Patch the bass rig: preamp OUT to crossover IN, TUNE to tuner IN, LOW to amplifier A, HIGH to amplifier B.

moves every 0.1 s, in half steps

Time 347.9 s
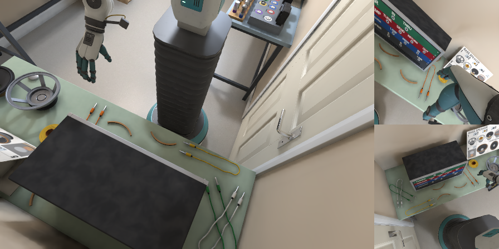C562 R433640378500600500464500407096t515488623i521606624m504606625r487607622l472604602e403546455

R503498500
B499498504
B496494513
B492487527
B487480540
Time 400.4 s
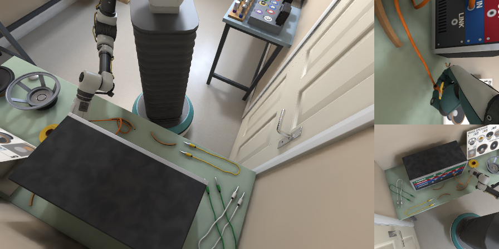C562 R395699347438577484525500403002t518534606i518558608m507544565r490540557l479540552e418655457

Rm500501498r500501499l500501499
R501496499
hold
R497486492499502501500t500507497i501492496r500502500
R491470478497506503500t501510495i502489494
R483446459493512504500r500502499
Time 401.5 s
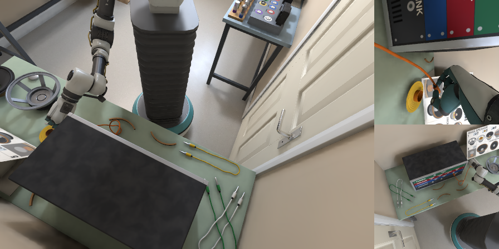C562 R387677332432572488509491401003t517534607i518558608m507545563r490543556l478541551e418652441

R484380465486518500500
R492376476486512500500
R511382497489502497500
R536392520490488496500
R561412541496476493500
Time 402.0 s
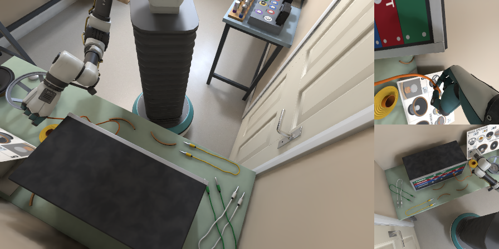C562 R387650328432572484503481402003t517534607i518558609m507545563r490543556l478541551e415648433

R575436552500466494500
R582458556503460494500t501514492i503486490
R582476556506456497500t502517491i504484489
R579488556507456498500t502519489i504482487
R578496552508458500500t503521487i504480485
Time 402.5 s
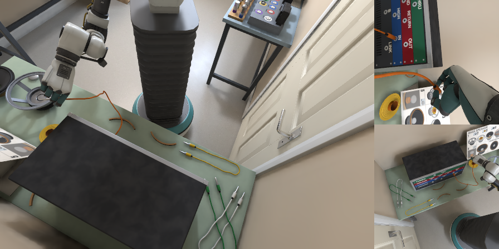C562 R405641339442574466532482407002t517534606i518558608m507545563r490543556l478541551e410650443

R576502547510458501500t503523485i505478483
R573506545511458500500t504524484i506477482
R570512539510458501500i505477482
R566518532511458503500
R563528518511458503500
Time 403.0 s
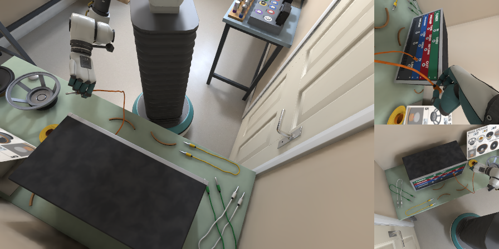C562 R422643349455576454561490422001t517535606i519558608m507545563r490543556l478541551e410651451

R558536503513458504500
R555548483514458502500
R553562462514460502500t503521487i505479484
R548568446513462501500t503522486i505478483
R546568439511466500500t503523485i505477482
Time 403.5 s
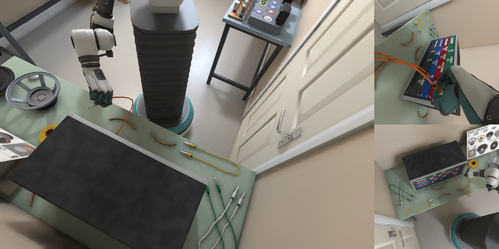C562 R434655344468581450583499445001t517535606i518558608m507545563r490543556l478541551e417654447

R540558444507472498500
R534548452506478497500
R527534465504484498500
R522522477503488497500
R515512487t503521487i505479483
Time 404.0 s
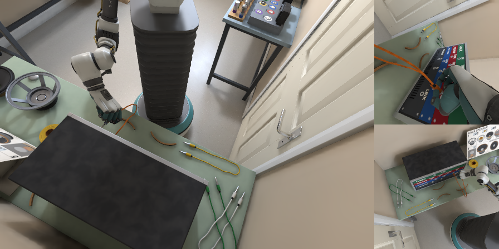C562 R442667333478584450592500460001t517535606i519558608m507545563r490543556l478541551e425654438

Rt502517491i504482487m500501499r499500499l500501499
Rt502512494i503485490m500501498r499501498
Rt501510495i502488492
Rm500499500r500501500
Rr500500501
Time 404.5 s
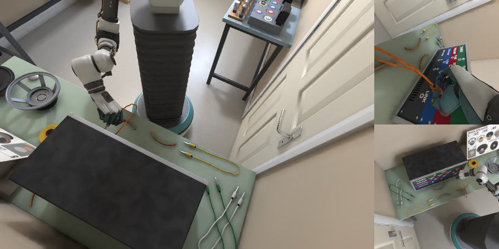C562 R443667332479584449592499461002t517535606i521557608m507546561r490544555l478542550e425653437

hold
hold
R501500499501508501500
R498502496501516501500
R498506493501524501500t503510496m500500501l500499501
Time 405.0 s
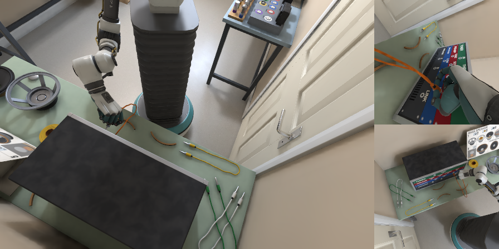C562 R443668332477584451590500457001t516535606i522557608m507545562r490544556l478542550e428654437

R497504492499524501500
R498502490
R497496489
R495494487500502500500
R494494489499500501500
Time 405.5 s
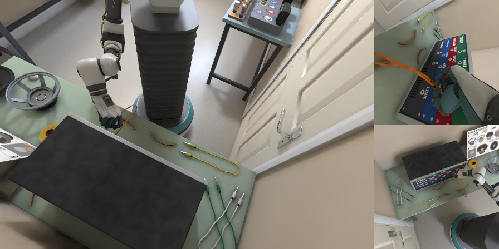C562 R441669329471584453585500448001t517535606i522557608m507545563r490544556l478541551e432654436

R496492493492498506500
R500490497482494510500
R503488500476492513500t503510496i499487491
R503490500475490515500
R501490501
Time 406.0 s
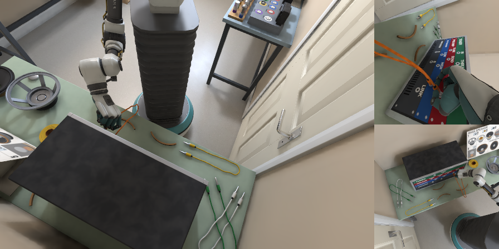C562 R440667327468575442587500452002t518534607i521558608m507545563r490544556l478541551e432656439

Rt503512494
R500494500497500500500t503515492i501485489r500499500
Rt503518490i502483487
Rt503520488i503481485
R500496503t503522486i503479484
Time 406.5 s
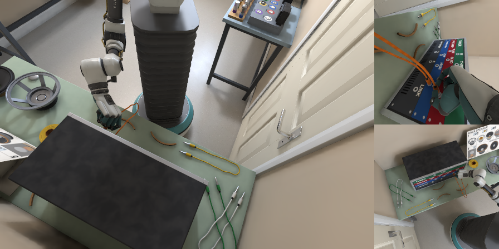C562 R441667327467572439588500453003t519534607i519558608m507545563r490543556l478541551e432656440

Rt504525484i505478482
hold
hold
hold
hold
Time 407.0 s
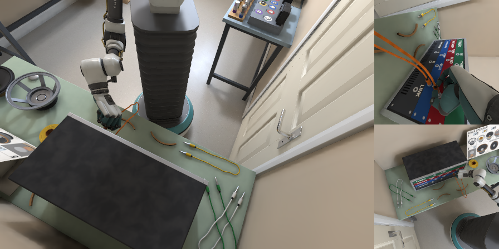C562 R441667327468572439588500453003t519534607i518558608m507545563r490543556l478541551e432656440

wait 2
R496496499
R493496493
R491496489
R490496485
R490496485
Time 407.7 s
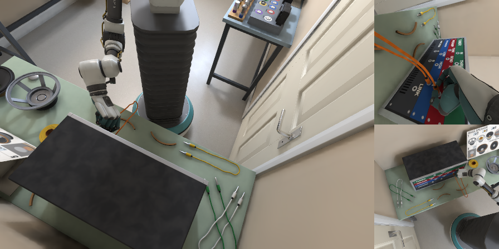C562 R440667325468572439588500453003t519534607i518558608m507545563r490543556l478541551e431655438

R490496485
R491496489
hold
Rt501525484i505478485
hold
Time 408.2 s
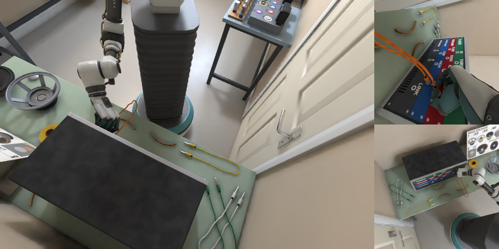C562 R439667324468572439588500453003t520534607i519558607m507545563r490543556l478541551e431655437

hold
R497498500t500514493i502488494
R499498507t501500500i500499500
R502498510t501498500i500502500
R505498513t501495501i500504500
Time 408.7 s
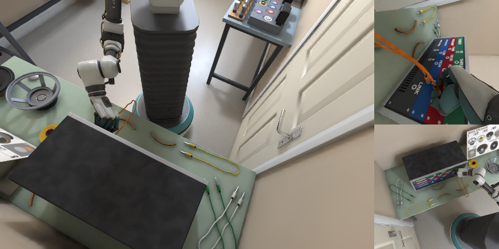C562 R439667324467572439588500453004t520533608i518559608m507545563r490543556l478541551e431655438

R509500520t501495499i500504499
R512500525t500497499
R512500525t499499499i499502500m500499503r500499502l501499502
R509498520t498500500i499502501m500499506r500497504l500499503
R506500511t498500500m500500507r500498506l501497504
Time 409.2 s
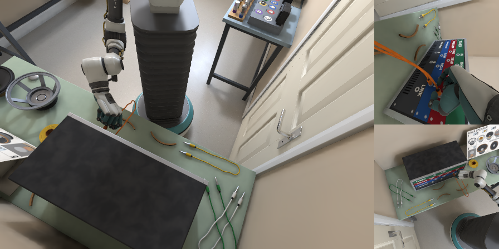C562 R441667329467572439588500453010t519529607i518564607m507544567r490541559l478540553e432656442

R503498506t498500500m500500506r500499504l501499505
Rm500500506
Rt499505499i501495500r500500505l501500504
hold
Rt500505500i501495500
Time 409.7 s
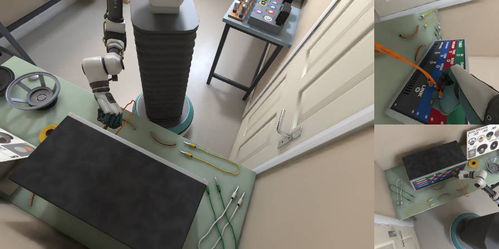C562 R441667329467572439588500453004t518533606i518560608m507544574r490540566l479539559e432656442

Ri500496500r500500501
hold
Rt500501500
Rt500502500
Rt500499499i500498499
Rt500504497i501494497m500500499r500500498l500501499
Rt500501499i500498499m499500500r500500499l500501500
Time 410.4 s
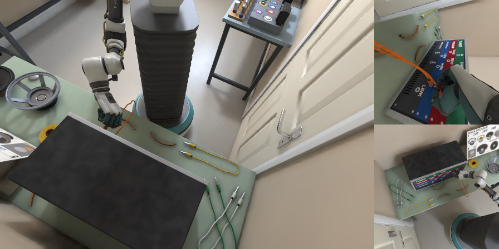C562 R441667329467572439588500453000t518535606i519556607m507544574r490540566l479539559e432656442

Rt500506497i501494497m500500498r500500498l500501498
R501496501t500506497i501493496m500500497r500500497l500500497
R500496497t500504499i501496498
R497496492t500502500m500500497r500500497l501501498
R493496485i501497499m500500497r500500497l501501498
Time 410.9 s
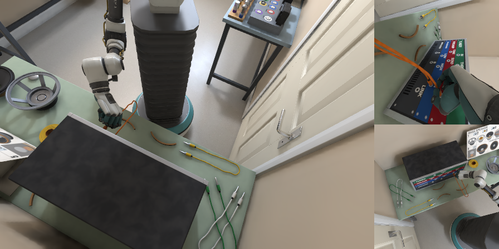C562 R441667329467572439588500453000t518538605i519555607m507544570r490540562l479540556e432656442

R491496478m500500497l501501498
R488496472i500497499m500500497r500501497l500500498
R486498471m500500497l500500498
R486498471m500500497r500501498
hold
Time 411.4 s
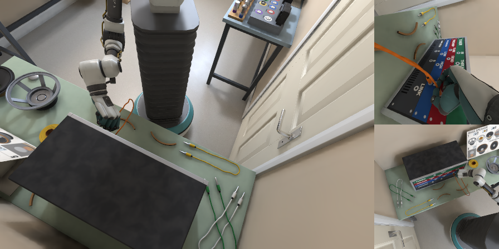C562 R440668326468573440588500453000t519538604i519555606m507544565r490541558l479541553e431655439

R491494480t499504500i500496500m500501498r500501499l500501499
R495494490t500506498i501495499r500501499
R500494500t500507498i501494499l500501499
R502494504r499501499
R502496507l500500499
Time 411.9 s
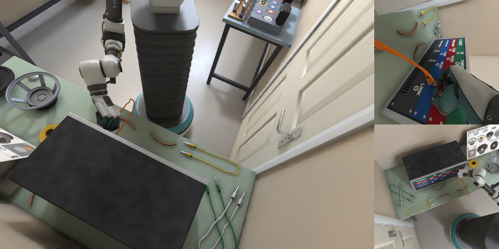C562 R439668326467572439588500453000t519538605i520555607m507545563r490542557l478542552e431655439

R503496506t499502499i500498499m500499502r500500501l501499501
Rt499495501i499506500m500499507r500500504l501498505
Rt499490502i498511501m500499508r500498508l500498504
Rt499489502i498512501l500499506
Rm500500505l500499504
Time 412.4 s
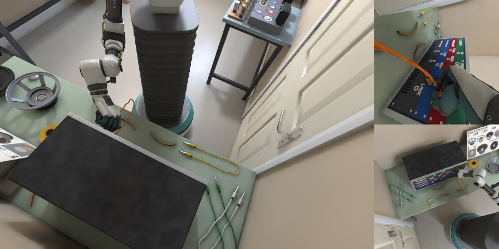C562 R440667327467572439588500453009t518530607i518564608m507544571r490541563l478539556e432656440

Rt499497499i499503500r500500502
Rt500500499r500500502
Rl501500501
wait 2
R504492507
R509488514
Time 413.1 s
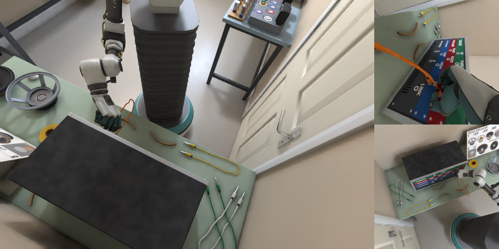C562 R440667327467572439588500453013t517527606i517567608m507543574r490541566l479539560e432656440

R513480527
R516474532
R516464535
R516458532
R513460527
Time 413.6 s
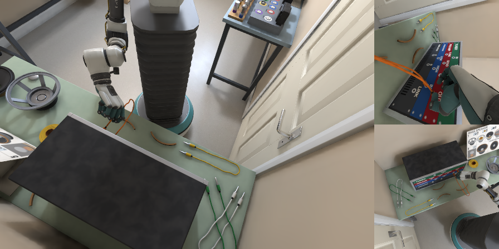C562 R443660334467572439588500453013t517527606i517567608m507543574r490541566l479539560e434657444

R509468520
R506482511
hold
hold
hold
B501503502
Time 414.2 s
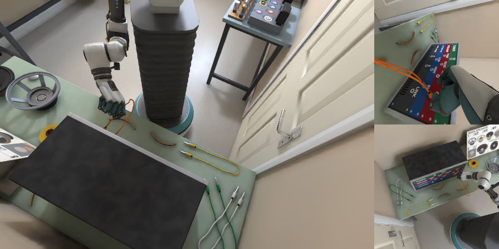C562 R444657336467572439588500453013t517527606i517567608m507543574r490541566l479539560e435657444

B504511508
B509522517
R510496498 B514534527
B519546535
B522555541
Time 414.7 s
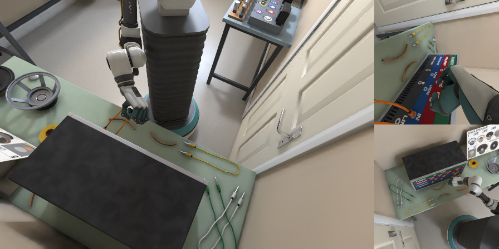C562 R472657329473572436592500460013t517527606i517567608m507543574r490541566l479539560e453657437

B523560545
B524563548
B524563548
B523561547
B521556544
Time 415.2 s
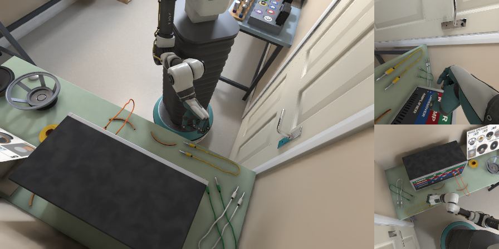C562 R530658323483572433597500476013t517527606i517567608m507543574r490541566l479539560e491657426

B520550539
B516540531
B512530523
B507517514
hold
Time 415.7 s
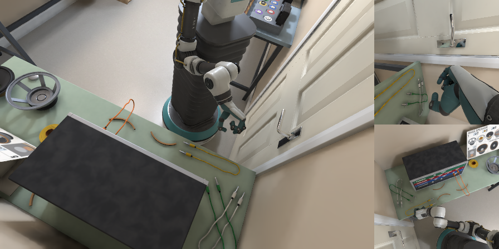C562 R562657324489572431599501485013t517527606i517567608m507543574r490541566l479539560e515657423

hold
hold
hold
hold
hold
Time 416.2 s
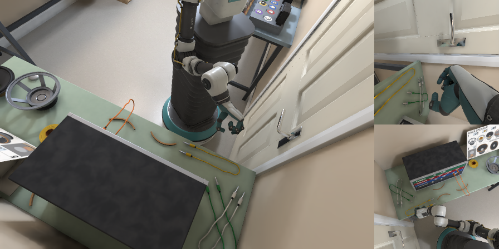C562 R560657324489572432599500485013t517527606i517567608m507543574r490541566l479539560e516657423

hold
hold
hold
hold
hold
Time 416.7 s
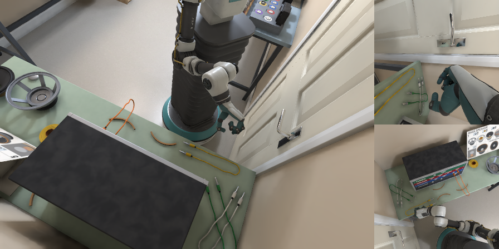C562 R560657324489572432599500485013t517527606i517567608m507543574r490541566l479539560e516657423

R496502496503508500500t500502500i500497500
R488508489506518500500t500504499i501496499m500500499r500500499l500500499
R480516481507530498500t500502500i500498500m499500500l500501500
R475522477508538500500t501505498i501495498m500500499l500500499
R471524475508542500500t500499500i500500501m500500501l500500501
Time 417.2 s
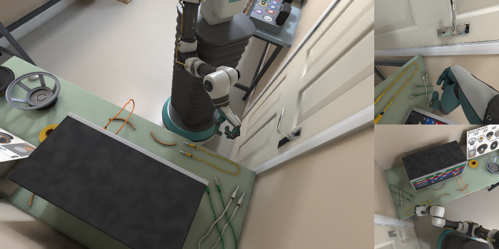C562 R555661320477576439594501465007t518531605i518563607m506543573r490541566l479539559e518657422

R471524475508544500500t500502499i501496499m500500499r500500499l500500499
R471526478508544500500t500498501i500502501m500500501r500500501l500500501
R473526480508544500500t500499501
R473528482507544501500r500500501
R473528485506544500500
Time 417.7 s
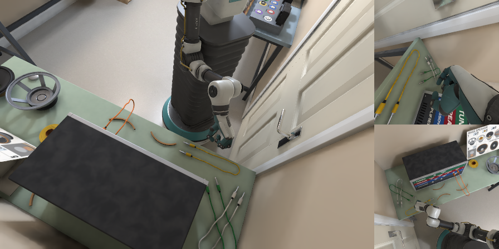C562 R547669316458580456576504435009t518530606i518564608m506543574r490540566l478539560e524656420

R474528487506544500500
R474528487504544501500
R474530489504544501500
R476530491503544503500
R476530494503544503500
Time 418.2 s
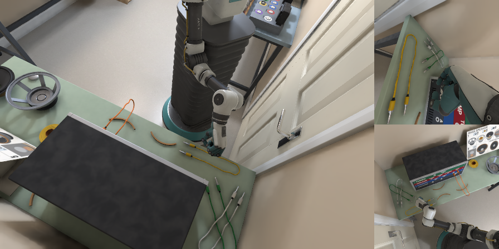C562 R540676313446581477548507413009t518530606i518564608m506543574r490540566l478539560e528655417

R479530493502544504500
R477530495500544503500
R479532496499544504500
R477530498499544504500
R477532501497546506500
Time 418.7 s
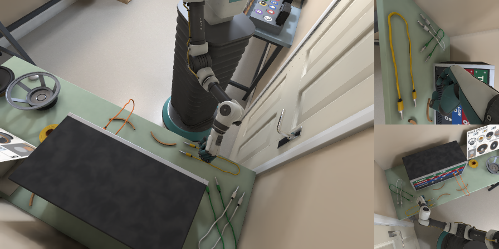C562 R535684313439579498514508401009t518530606i518564608m506543574r490540566l478539560e532652412

R477530503496546504500
R479532505494544506500
R480530506494542506500
R480530509494542506500
R483526509493538504500
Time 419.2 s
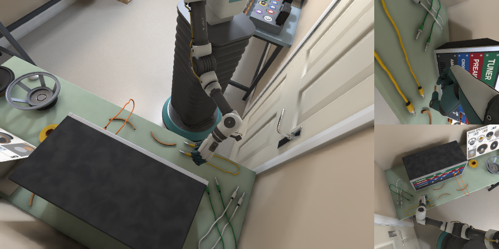C562 R530692314438577517479504402009t518530606i518564608m506543574r490540566l478539560e536648405

R485520510493532504500
R489514509496524504500
R493508507496516504500
R496502504
hold
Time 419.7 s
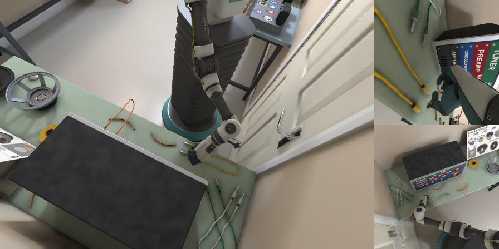C562 R528696316439576523464500407009t518530606i518564608m506543574r490540566l478539560e538645401

R500496503500500500500
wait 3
R496506504499502499500
R490518505
R486532506498502496500
R489536506498502496500
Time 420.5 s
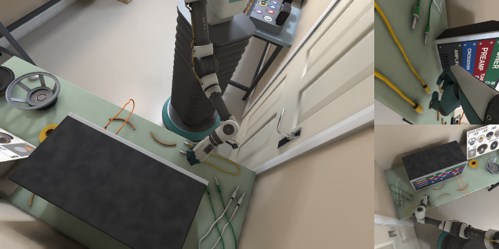C562 R526699316440577524463500407009t518530606i518564608m506543574r490540566l478539560e537646401

R494536506
R499530504
R501522501
R501514501
R501506501
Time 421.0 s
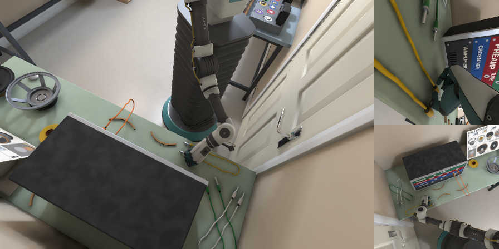C562 R525706316441577524463500407009t518530606i518564608m506543574r490540566l478539560e537645400

hold
hold
Rt500505500i500495500
hold
Ri500495500
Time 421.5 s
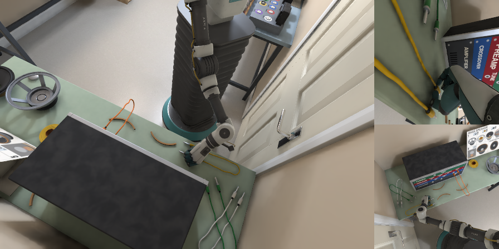C562 R525707316441578524463500407006t517532606i518562608m506543574r490540566l478539560e537645400

Rt500497500i501495500
Rt500498499i500498499
Rt501504497i501495497m500500498r500500498l501500498
Rt501510496i502492495m500500497r500500497
Rt501510496i502491495m500500497l501500497
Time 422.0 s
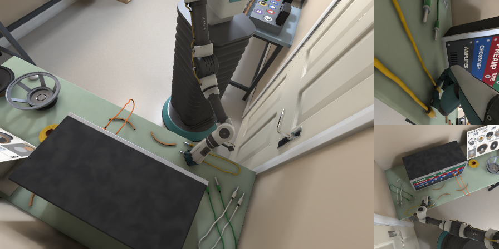C562 R525707316441578524463500407003t518534605i519559607m507543573r490540565l479539559e537645400

Rt500508497i501492496m500500497r500500497l501500497
R501490501t500508496i501491495m500500497r500500497
R500482503t500505498i501494497m500500497r500500497l501501498
R500472503t500502499i501496498m500500497r500500497l500500498
R500466503m500500497l500500498
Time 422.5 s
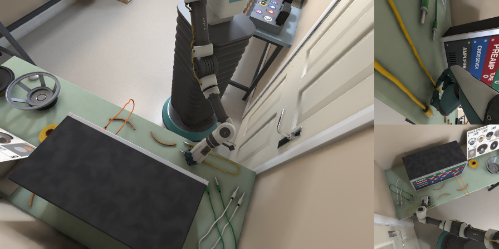C562 R525705316442578524463500407002t518534606i519559607m507544568r490540561l479540555e537645401

R501462501m500500497r500501497l500500498
R500464503500500500500t500504499i501494498m500500497l500501498
R500476503
Rm500501498r500501498l500501498
hold
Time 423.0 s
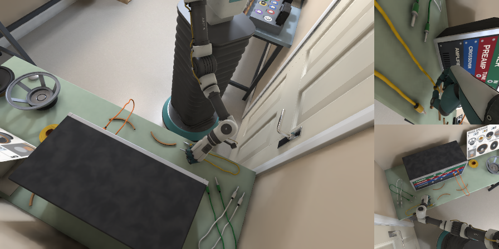C562 R525699317442578524463500407002t518534606i519558608m507544564r490541558l479540552e536646402

hold
R506492503504492501500t500508496i501492495r499501500l500501500
R510488504509484503500t501511494i502489493
R516484509514472502500r500501499
R517482511516466504500t501512494i502488493r500501499
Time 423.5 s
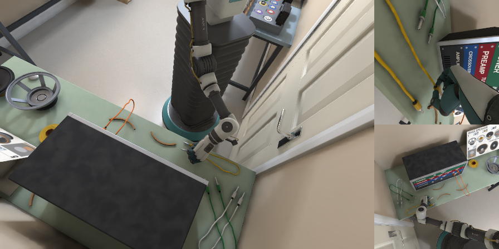C562 R527697317438575521474506404003t518534606i519558608m507545563r490543556l478542551e536647404

R516480512517460505500
R512474511516460507500
R505470510517458508500
R495462509514458508500
R480454506513458510500
